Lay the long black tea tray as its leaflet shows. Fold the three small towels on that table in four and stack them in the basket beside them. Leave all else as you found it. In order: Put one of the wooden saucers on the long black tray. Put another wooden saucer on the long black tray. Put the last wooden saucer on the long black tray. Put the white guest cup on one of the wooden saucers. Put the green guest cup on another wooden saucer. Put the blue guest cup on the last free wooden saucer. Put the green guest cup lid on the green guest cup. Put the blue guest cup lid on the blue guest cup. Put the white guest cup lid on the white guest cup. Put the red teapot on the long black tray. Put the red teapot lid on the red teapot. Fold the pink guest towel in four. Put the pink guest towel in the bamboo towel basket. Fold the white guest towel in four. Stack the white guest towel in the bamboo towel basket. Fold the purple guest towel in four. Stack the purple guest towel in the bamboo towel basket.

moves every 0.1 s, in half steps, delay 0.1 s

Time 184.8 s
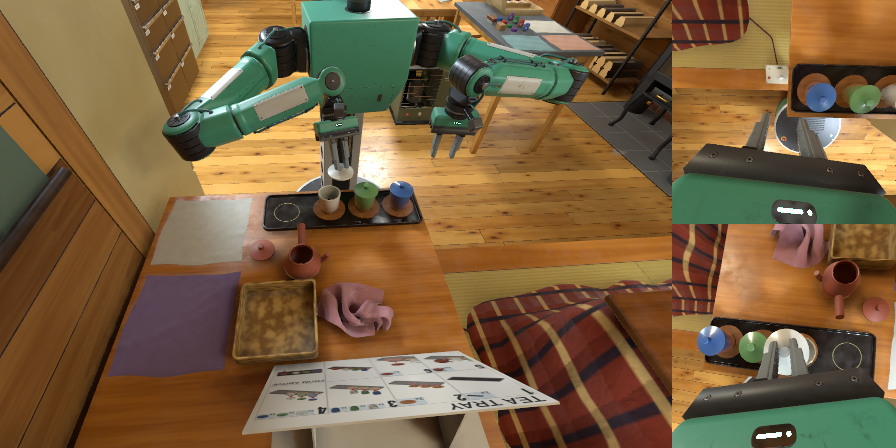C550 R505636415515587452405500469016e409610419 L576629419500600500401500512040e658593453

B505509474
B504506483
hold
hold
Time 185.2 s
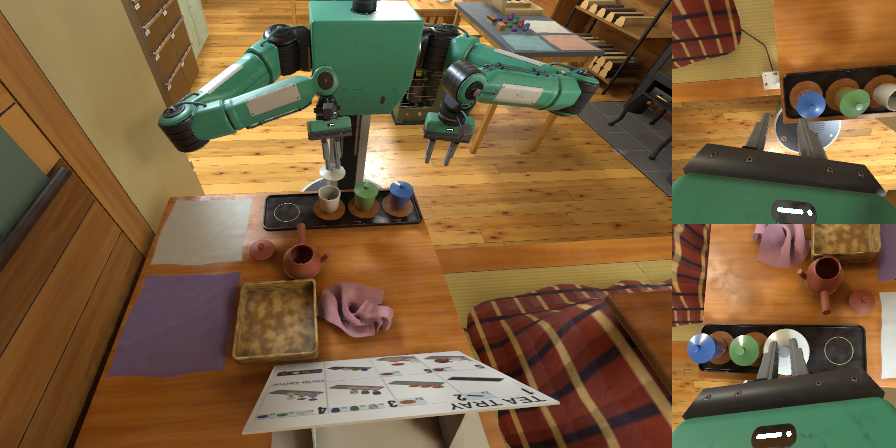C550 R501636415512586451403500476016e406610424 L571629414500600500402500519040e657593444

hold
hold
hold
hold
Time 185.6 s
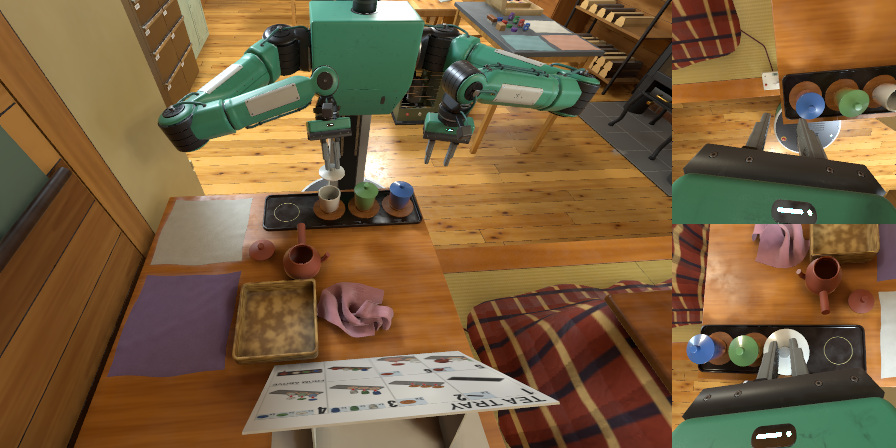C550 R501636415512586451403500475016e406610424 L571629414500600500402500519040e657593444

R499502502
R498506504
R498512504
R496518505
R496522505
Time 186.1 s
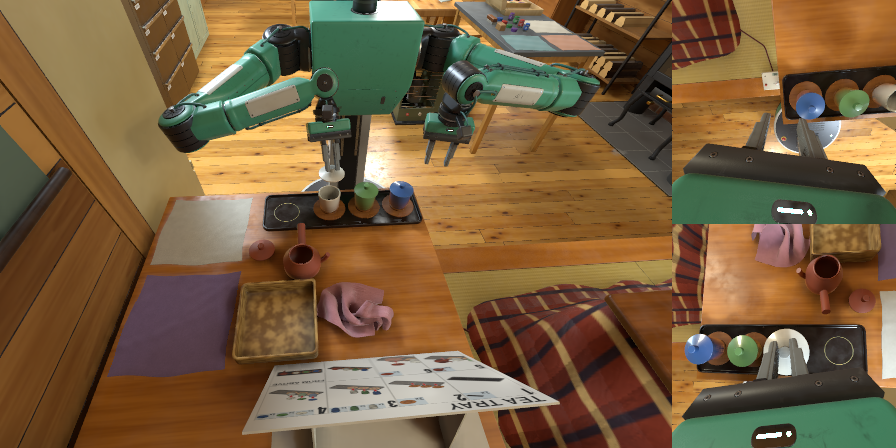C550 R500638415512586451403500475016e405611425 L571629414500600500402500519040e657593444

R496522505
R496522505
R496522505
R498520504
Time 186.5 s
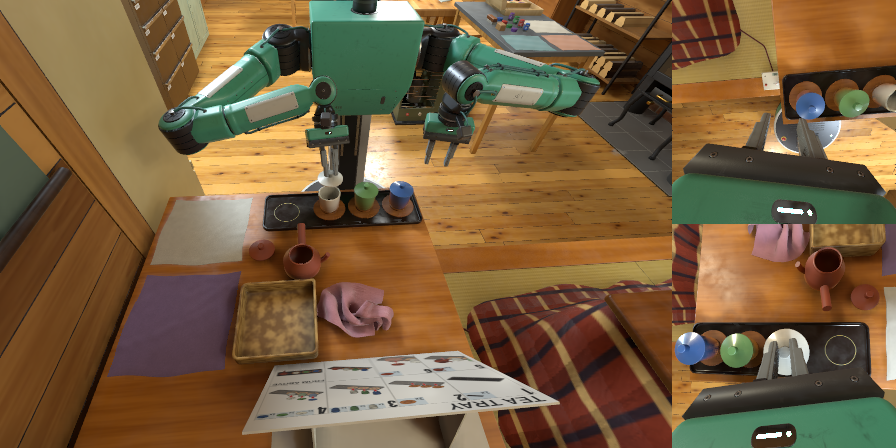C550 R499644416512587451403500475016e404614427 L571629414500600500402500519040e657593444

R498516504
R498512504
R499506502
R499502502
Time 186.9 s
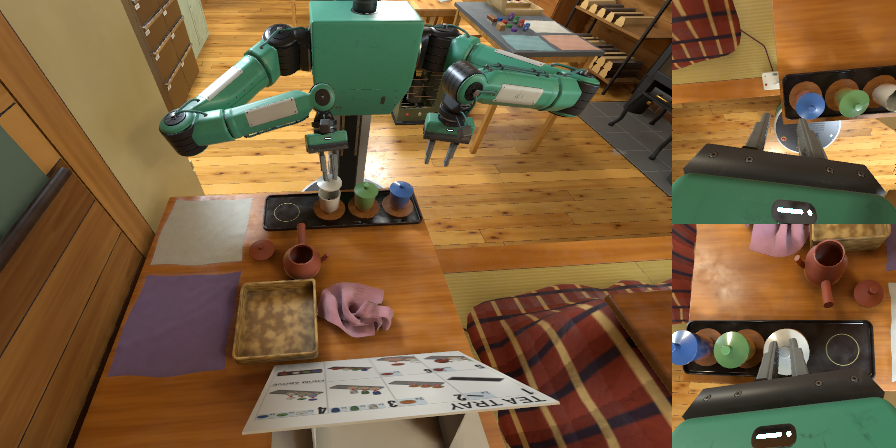C550 R499647416512586451403500475016e403616428 L571629414500600500402500519040e657593444

hold
hold
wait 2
R499502502
R499506502
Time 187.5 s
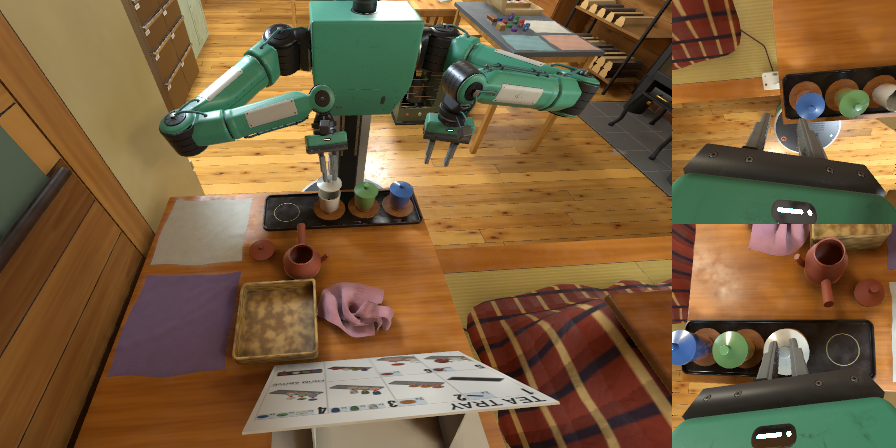C550 R499647416512586451403500475016e403616428 L571629414500600500402500519040e657593444

R500510500
R502510501
R501510503
R501510503
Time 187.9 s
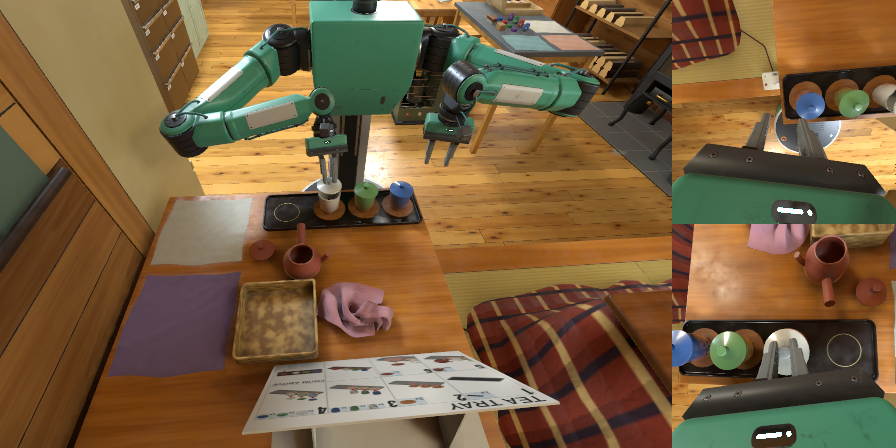C550 R499650416512586451403500475016e403617429 L571629414500600500402500519040e657593444

R499510502
R499508502
R499508502
R501508503
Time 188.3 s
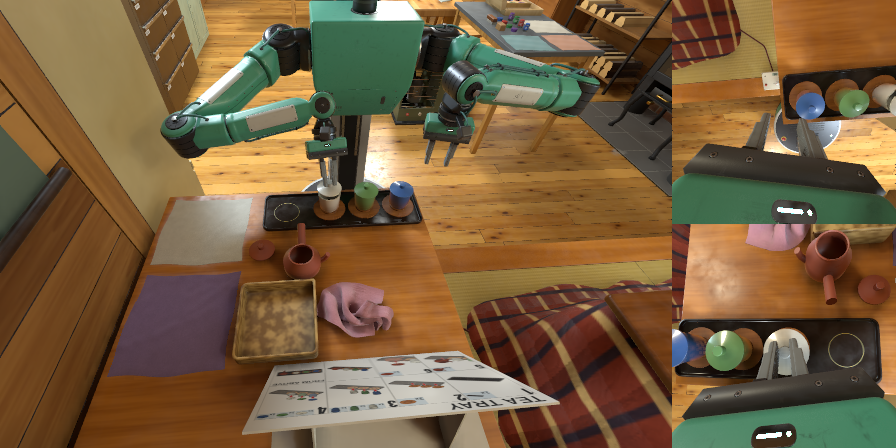C550 R499652416512587451403500475016e402619430 L571629414500600500402500519040e657593444

R501508503
R501506503
R499504502
R499502502
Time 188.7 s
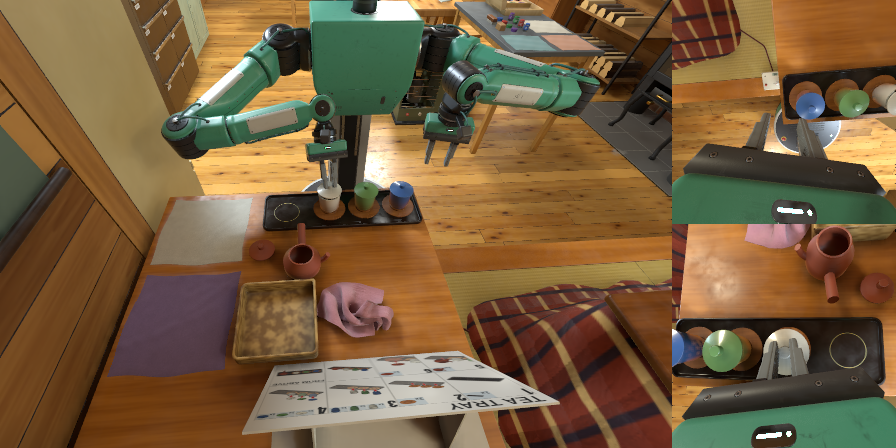C550 R499654416512586451403500475016e402620430 L571629414500600500402500519040e657593444

R499502502
R499502502
R501502503
R501502503
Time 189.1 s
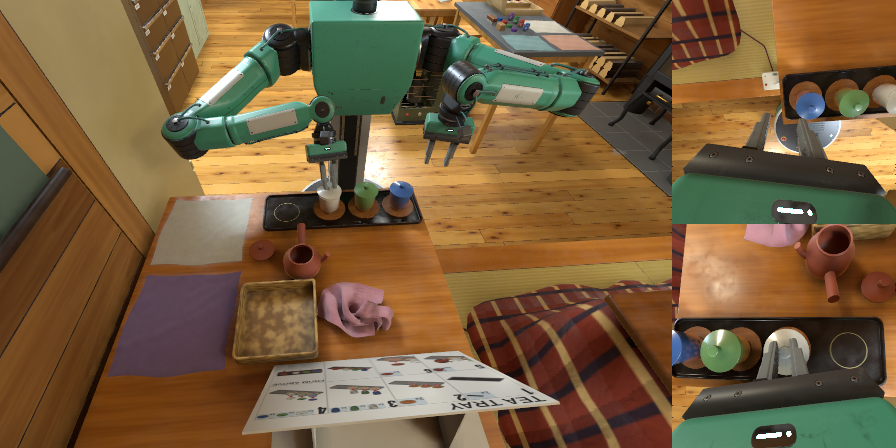C550 R499655416512587451403500475016e402620430 L571629414500600500402500519040e657593444

R500502500
R500502500
hold
R501500503
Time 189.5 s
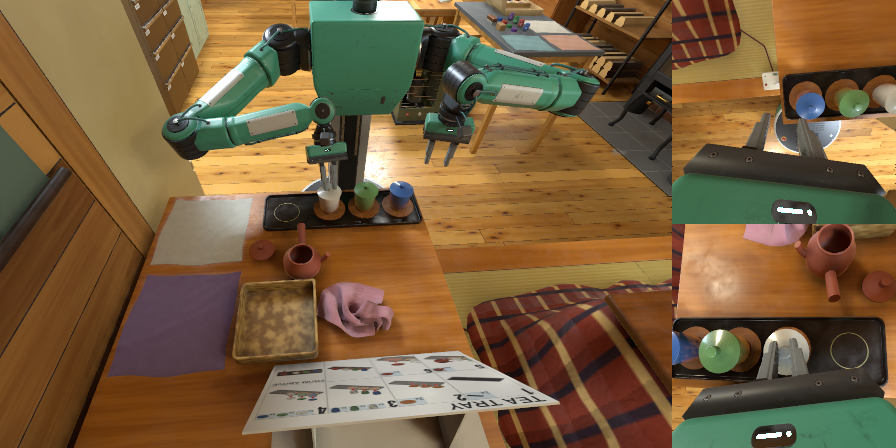C550 R499656416512587451403500475016e402620430 L571629414500600500402500519040e657593444

R499502502
R499502502
R499498502
hold
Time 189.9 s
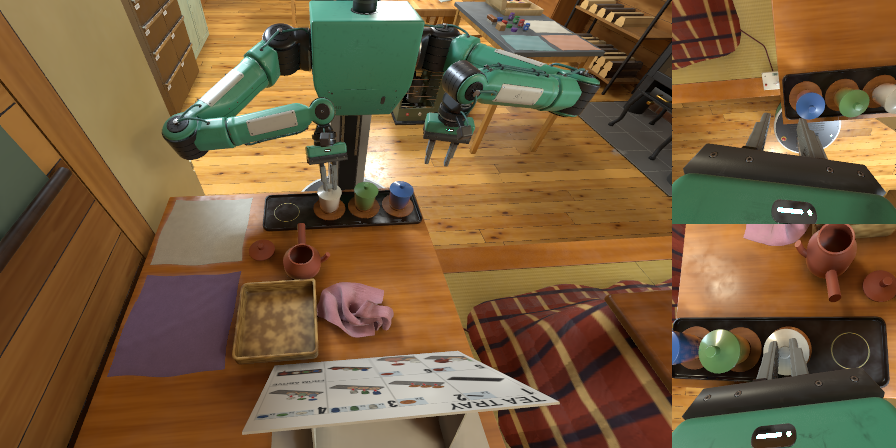C550 R499656416513586451403500475016e402621431 L571629414500600500402500519040e657593444

hold
hold
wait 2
R499498502500500500524
hold
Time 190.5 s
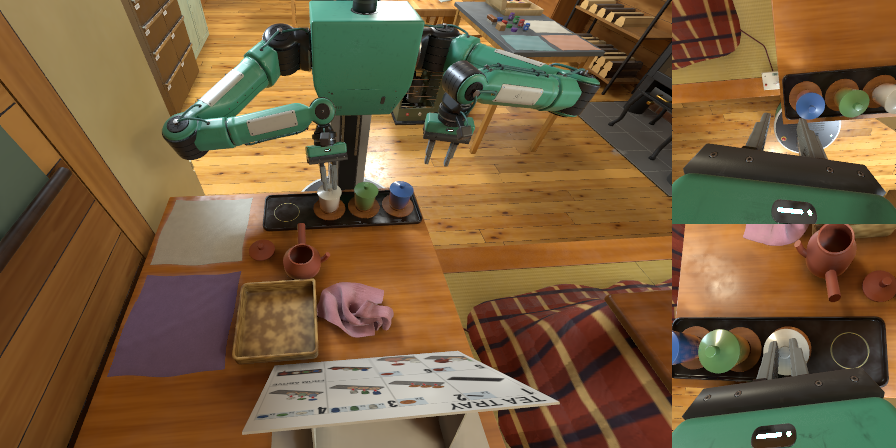C550 R499656416512587451403500475020e402621431 L571629414500600500402500519040e657593444

hold
hold
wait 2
R501492503502500501500
R502484501
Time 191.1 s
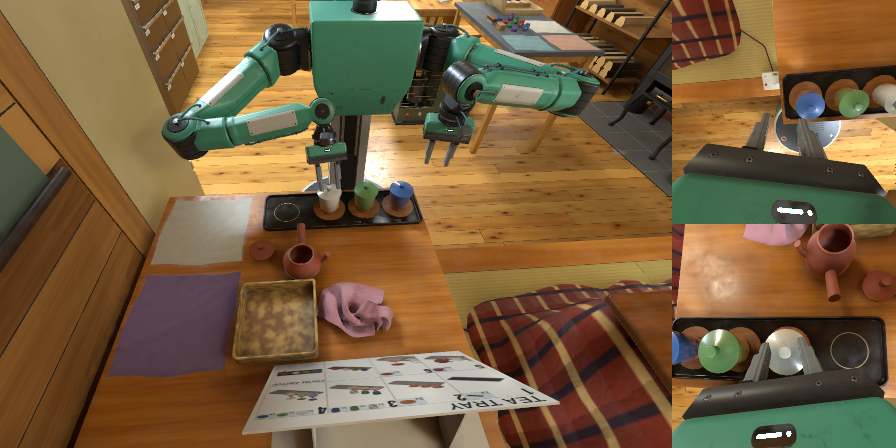C550 R499656416512587452403500475040e402620430 L571629414500600500402500519040e657593444

R501474498504498500500
R500464496508496502500
R498458490508496502500
R496462485510496503510
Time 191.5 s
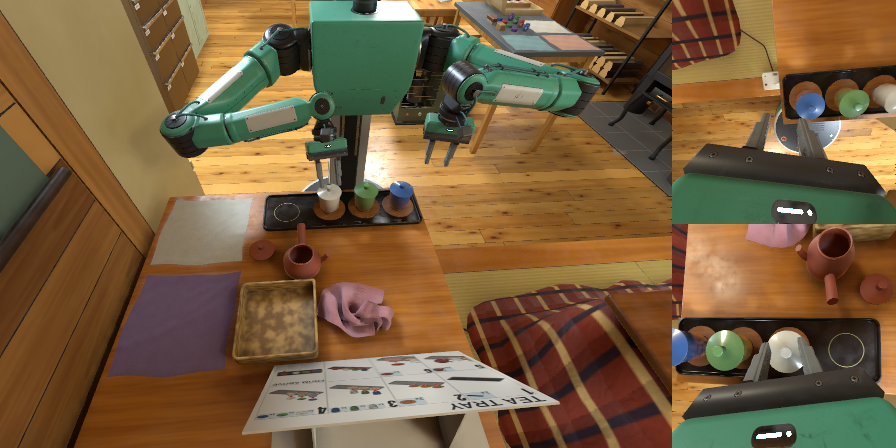C550 R499649415512589456404500473040e402615429 L571629414500600500402500519040e657593444

R490468471513494504500
R483478454517490506522
R475490441517488506500
R472500435516488508534
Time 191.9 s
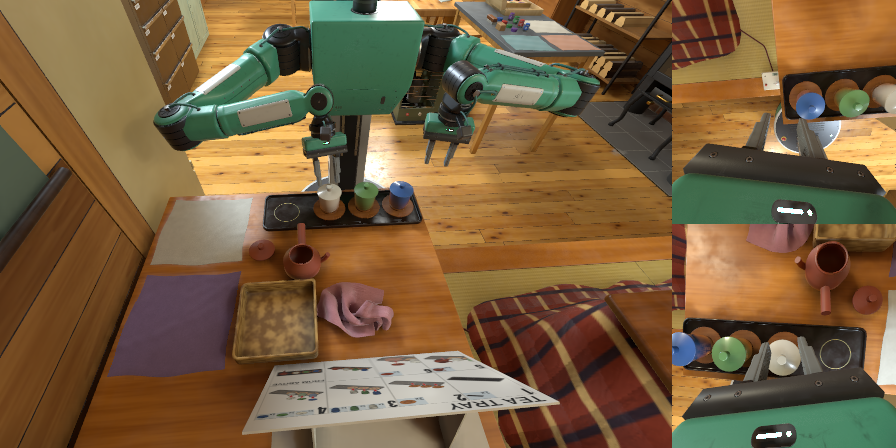C550 R496644406511593466405499468040e400610429 L571629414500600500402500519040e657593444

R471504432518488509500
R473506433519488507525
R472504435517488506500
R472504435516488508511
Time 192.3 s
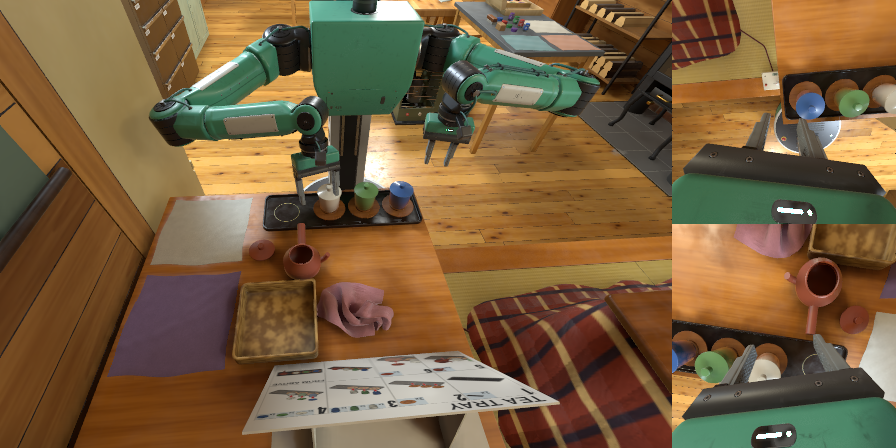C550 R490645391508598481409499459086e400608429 L571629414500600500402500519040e657593444

R473504433516488508500
R473504433516488508513
R473510438516488508500
R475518441516488508500
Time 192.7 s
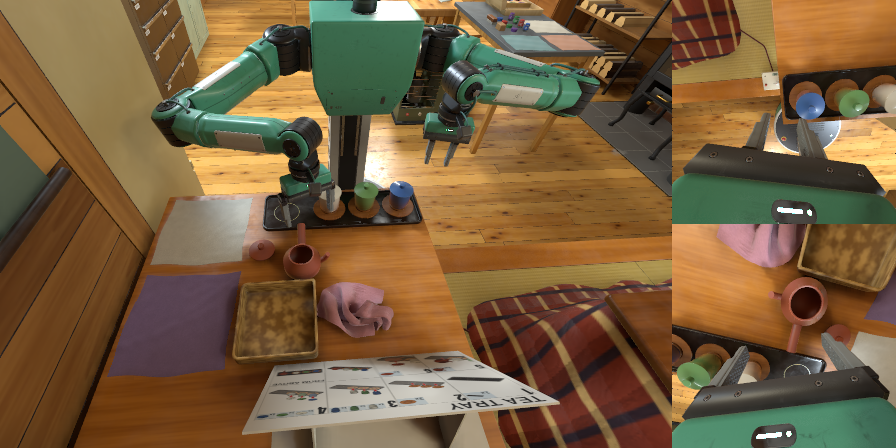C550 R484647376503600494413500450110e405607425 L571629414500600500402500519040e657593444

R482526455509492504500
R488530470501496503500
R493536479497496501500
R497538483
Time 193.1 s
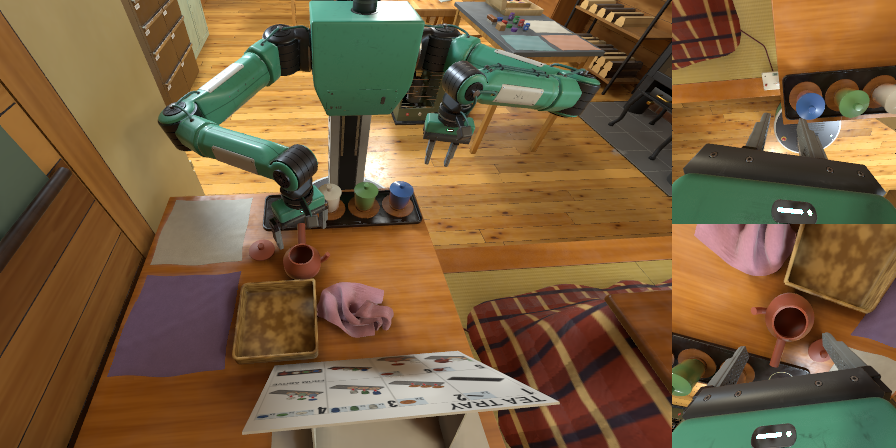C550 R480653367500600500416500445110e408609423 L571629414500600500402500519040e657593444

R499536488500498500500
R497530492
R498520495
R499512497
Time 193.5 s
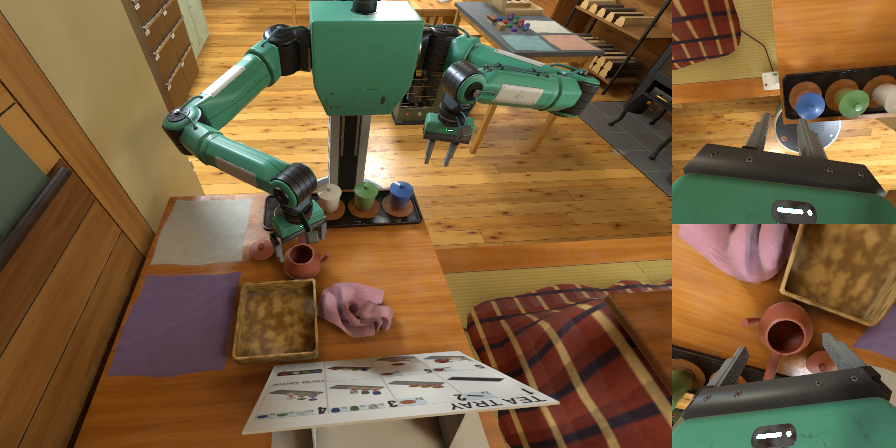C550 R480661364500600501417500444110e409611423 L571629414500600500402500519040e657593444

hold
R499500502
hold
hold
hold
